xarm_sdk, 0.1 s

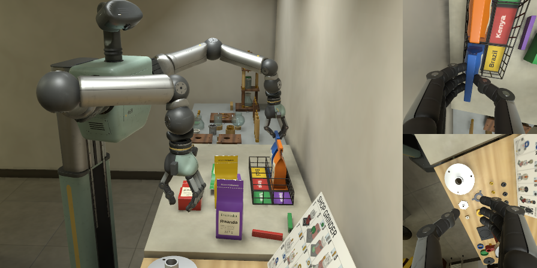R 450 -361 274, 0 0 -100, 100 1 0, 38, tips 0 -29 145, 23 27 146, 0 27 147, -23 27 146. L 573 497 197, 12 3 -99, -95 -28 -13, 8, tips 0 13 143, 23 -12 146, 0 -13 147, -23 -13 146. Base. Camera 843 -1321 821, -31 89 -32, 95 33 -1
right.set_servo_cartesian([450.0, -360.9, 274.0, -180.0, 0.1, 90.5])
right.set_gripper_position(255)
right.move_thumb(0.0, -28.6, 144.7)
right.move_index(23.0, 27.3, 146.1)
right.move_middle(0.0, 27.0, 146.5)
right.move_ring(-23.0, 26.8, 146.5)
left.set_servo_cartesian([572.7, 497.3, 197.4, -172.6, -0.2, -73.3])
left.set_gripper_position(56)
left.move_thumb(0.0, 13.4, 143.4)
left.move_index(23.0, -12.1, 146.5)
left.move_middle(0.0, -12.6, 146.7)
left.move_ring(-23.0, -13.1, 146.3)
base.move(0.0, 0.0, 0.0)

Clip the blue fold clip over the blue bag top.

right.set_servo_cartesian([450.1, -360.9, 274.0, -180.0, 0.0, 90.5])
right.move_thumb(0.0, -28.6, 144.8)
right.move_index(23.0, 27.4, 146.1)
right.move_middle(0.0, 27.2, 146.5)
right.move_ring(-23.0, 27.5, 146.4)
left.set_servo_cartesian([572.7, 496.8, 196.1, -172.6, -0.2, -73.4])
left.set_gripper_position(0)
left.move_thumb(0.0, 4.9, 139.9)
left.move_index(23.0, -6.6, 144.5)
left.move_middle(0.0, -6.6, 144.7)
left.move_ring(-23.0, -7.6, 144.3)
